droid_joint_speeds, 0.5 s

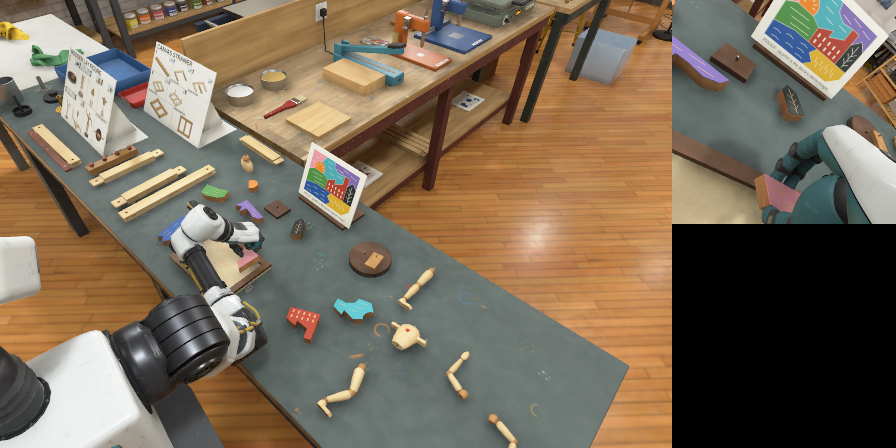R joints 19 19 83 -20 -98 80, 448 -473 940, 0 -2 -100, 1 -100 2, 20, tips 17 28 124, 24 62 126, 6 64 125, -10 43 56, -22 42 51. Torso joints 453. Base. Camera -367 -155 1887, 55 -44 -71, -62 -78 0

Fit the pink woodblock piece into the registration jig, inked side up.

[-0.07, 0.01, -0.06, 0.06, 0.17, -0.04, 0.94, 0.000, 0.000, 0.000, 0.000, 0.000, 0.000, 0.000, 0.000, 0.000, 0.000, 0.000, 0.000, 0.000, 0.000, 0.000, 0.000, 0.000, 0.000, 0.000]
